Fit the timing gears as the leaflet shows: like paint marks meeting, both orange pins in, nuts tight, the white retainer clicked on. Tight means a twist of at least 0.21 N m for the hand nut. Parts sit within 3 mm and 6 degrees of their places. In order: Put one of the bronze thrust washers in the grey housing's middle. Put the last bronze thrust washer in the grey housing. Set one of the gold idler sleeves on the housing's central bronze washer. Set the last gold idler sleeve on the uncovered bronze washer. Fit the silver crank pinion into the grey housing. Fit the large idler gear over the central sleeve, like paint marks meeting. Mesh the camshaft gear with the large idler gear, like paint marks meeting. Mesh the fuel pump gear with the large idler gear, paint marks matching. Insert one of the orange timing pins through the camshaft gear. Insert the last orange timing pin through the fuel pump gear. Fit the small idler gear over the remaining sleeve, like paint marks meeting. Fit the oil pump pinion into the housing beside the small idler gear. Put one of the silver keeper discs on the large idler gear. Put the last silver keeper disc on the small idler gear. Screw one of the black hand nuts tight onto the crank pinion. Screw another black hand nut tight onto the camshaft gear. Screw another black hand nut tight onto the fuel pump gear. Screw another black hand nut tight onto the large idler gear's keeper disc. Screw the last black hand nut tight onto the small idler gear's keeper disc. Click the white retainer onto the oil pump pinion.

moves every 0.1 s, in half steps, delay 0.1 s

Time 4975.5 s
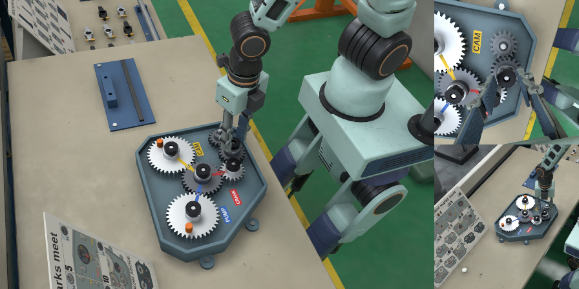C549 R524679410500600500572500570034e570534417

hold
hold
hold
hold
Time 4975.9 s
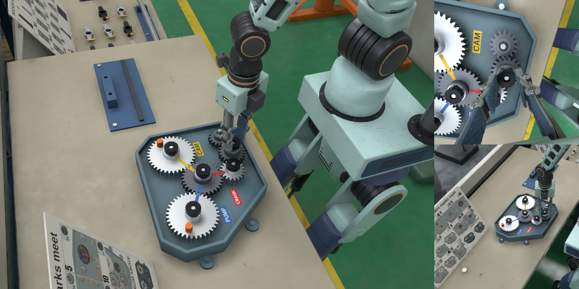C549 R524679410500600500572500570031e570534417

hold
hold
hold
R500500500500500500515
R500500500500500500509
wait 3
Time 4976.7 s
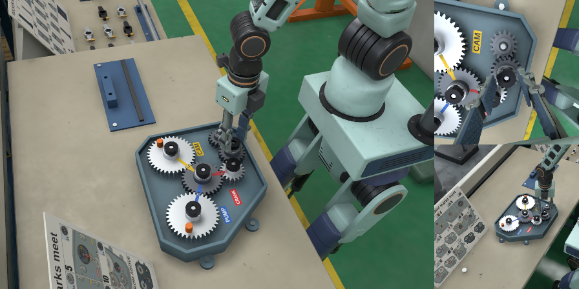C549 R524679410500600500572500570041e570534417

hold
hold
hold
R500500500500500500478
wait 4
